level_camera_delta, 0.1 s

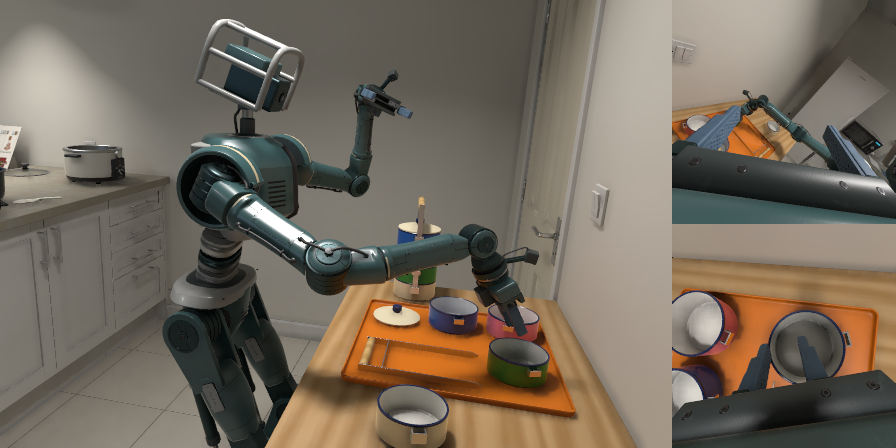R 396 441 985, 50 86 7, 14 -1 -99, 36. L 150 12 1432, 25 13 -96, -89 -37 -28, 110. Base. Camera 544, 1 24 97, 100 -5 0

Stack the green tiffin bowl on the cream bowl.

R500502505500500500500 L500500500 B500500500
